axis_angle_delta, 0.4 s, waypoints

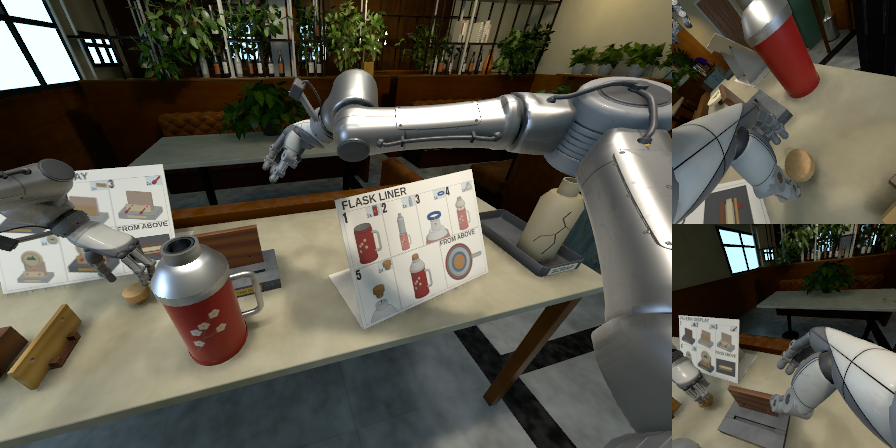R 684 -20 313, -2 64 -77, 100 4 1, 40, tips 14 22 134, 26 78 135, 7 79 135, -11 43 72. L 686 350 78, 1 1 -100, 22 97 2, 69, tips 12 -8 134, 26 -93 136, 7 -92 135, -11 -44 71. Base. Camera 142 -22 520, 81 -21 -55, -25 -97 0

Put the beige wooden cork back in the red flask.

right position: 0.0 0.0 0.0; gripper: 4.1; thumb: 0.0 0.0 0.0; middle: 0.0 -0.1 0.0; ring: 0.0 0.0 0.0
left position: 0.0 0.0 -3.7; gripper: 6.2; thumb: 0.1 -0.4 0.0; index: 0.0 0.5 0.0; middle: 0.0 0.4 0.0; ring: 0.0 0.0 0.0
base: 0.0 0.0 0.0
